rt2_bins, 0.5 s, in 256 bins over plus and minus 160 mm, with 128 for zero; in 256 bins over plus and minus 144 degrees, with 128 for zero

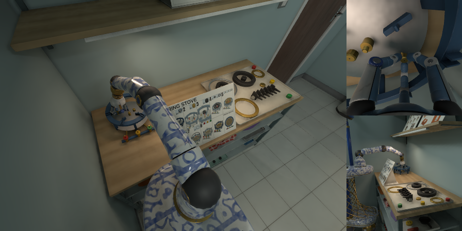R 722 161 850, 13 25 -96, 46 84 29, 14, tips 0 -15 146, 13 7 146, -13 8 147. Base. Camera 7 117 1598, 55 -28 -79, -46 -89 0

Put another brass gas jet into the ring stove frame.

0 128 128 135 128 128 128 255 128 128 128 128 128 128 128 128 128 128 128 128
